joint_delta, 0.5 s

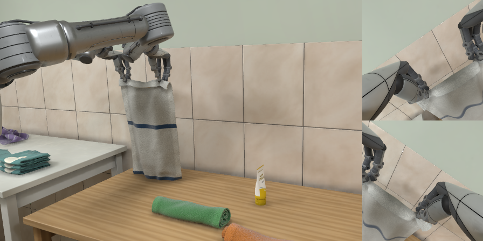R joints 93 42 -91 80 51 -48 78, 872 -87 454, 26 9 -96, 96 5 26, 0, tips 17 43 135, 26 56 136, 4 54 135, -11 51 132. L joints 88 42 -82 81 47 -53 74, 870 92 452, 26 -8 -96, -96 4 -27, 0, tips 17 -42 135, 26 -57 136, 9 -57 136, -11 -52 132. Torso joints 861. Base. Camera -472 -1025 592, 83 52 -19, 53 -85 -5

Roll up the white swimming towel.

R438539489631388461613500t506543475i492474487m501488493 L433536488632406460601500t506455474i494526487m496515492r500500500 T497 B500500500
